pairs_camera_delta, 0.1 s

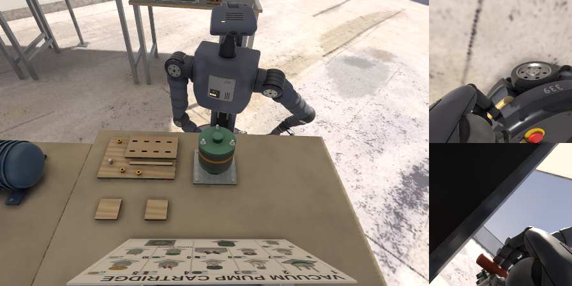R 193 -36 1562, 62 3 79, 42 -86 -30, 13, tips 14 33 124, 21 61 124, 4 61 124, -12 59 121, -27 59 110. L 339 -14 1647, -96 27 -2, -16 -61 -77, 0, tips 15 -36 125, 16 -57 125, 6 -43 74, -10 -40 66, -22 -39 60. Base. Camera 1490, 6 -66 -75

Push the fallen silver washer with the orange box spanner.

R: position x=-2 y=+3 z=+2 rotation rx=+0.6 ry=+2.3 rz=+0.7 grip=-12 thumb thumb_x=+0 thumb_y=+14 thumb_z=-4 index index_x=-1 index_y=-8 index_z=-2 middle middle_x=+1 middle_y=-4 middle_z=-1 ring ring_x=+0 ring_y=-2 ring_z=-1 little little_x=+1 little_y=+0 little_z=+0 | L: position x=+0 y=+0 z=+0 thumb thumb_x=+0 thumb_y=+0 thumb_z=+0 index index_x=+0 index_y=-1 index_z=+0 middle middle_x=+0 middle_y=+0 middle_z=+0 ring ring_x=+0 ring_y=+0 ring_z=+0 little little_x=+0 little_y=+0 little_z=+0 | base forward=+0 left=+0 turn_left=+0.0
